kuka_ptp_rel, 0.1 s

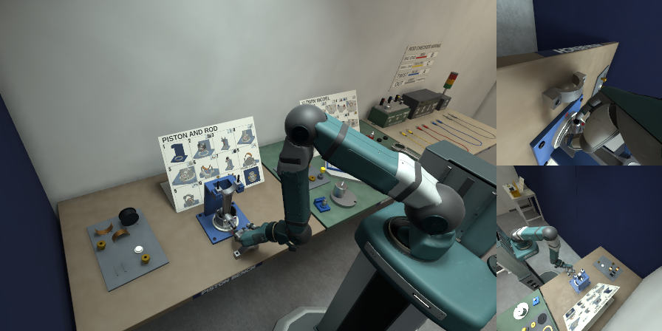R joints 56 65 130 -76 -82, 288 -396 50, -13 -87 -47, 98 -4 -20, 20, tips 15 22 124, 15 71 125, 7 43 74. Torso joints 796. Base. Camera 690 140 856, -47 -64 -61, -85 52 10

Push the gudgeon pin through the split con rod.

PTP_REL {A1 -0.02, A2 0.13, A3 0.01, A4 -0.28, A5 0.02}
GRIP(20.3)
